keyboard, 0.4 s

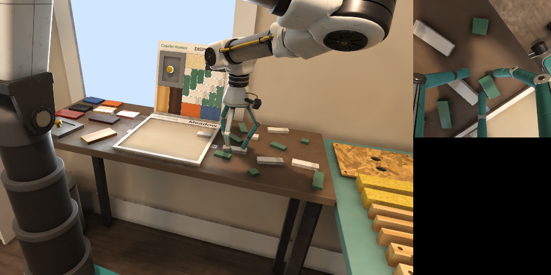R 109 424 755, 4 100 1, -100 4 -7, 46, tips 0 -30 199, 25 15 199, -25 15 199. Base. Camera 477, 2 47 88, 100 -5 0

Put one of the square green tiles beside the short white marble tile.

> d37 f11 s47 i3 e5 j3 x1 thumb 0 -1 1 index 3 2 1 middle -3 2 1
